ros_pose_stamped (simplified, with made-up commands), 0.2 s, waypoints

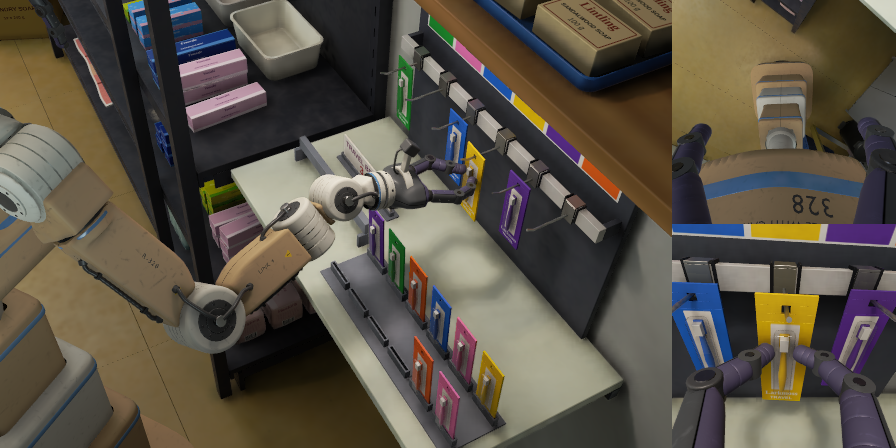R 502 -686 225, 77 -61 -20, -62 -79 1, 15, tips 0 -16 146, 0 15 146. L 283 -26 437, 0 0 -100, 0 -100 0, 126, tips 0 75 146, 0 -74 147. Base. Camera -442 -917 1124, 61 30 -73, 45 -89 1
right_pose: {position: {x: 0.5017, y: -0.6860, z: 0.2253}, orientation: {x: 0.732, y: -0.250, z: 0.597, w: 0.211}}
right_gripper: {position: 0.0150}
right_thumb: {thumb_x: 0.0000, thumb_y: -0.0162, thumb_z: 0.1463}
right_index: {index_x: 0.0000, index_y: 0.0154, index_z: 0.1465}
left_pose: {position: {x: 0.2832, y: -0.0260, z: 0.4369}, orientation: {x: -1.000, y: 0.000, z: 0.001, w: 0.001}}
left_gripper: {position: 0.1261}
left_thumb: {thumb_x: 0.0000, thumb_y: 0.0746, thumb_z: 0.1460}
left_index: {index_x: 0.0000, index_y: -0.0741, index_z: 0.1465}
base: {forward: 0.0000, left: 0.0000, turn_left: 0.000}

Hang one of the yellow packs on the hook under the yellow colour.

right_pose: {position: {x: 0.5161, y: -0.6960, z: 0.2256}, orientation: {x: 0.733, y: -0.250, z: 0.597, w: 0.210}}
right_gripper: {position: 0.0005}
right_thumb: {thumb_x: 0.0000, thumb_y: -0.0113, thumb_z: 0.1445}
right_index: {index_x: 0.0000, index_y: 0.0090, index_z: 0.1441}
left_pose: {position: {x: 0.2832, y: -0.0261, z: 0.4368}, orientation: {x: -1.000, y: 0.000, z: 0.001, w: 0.001}}
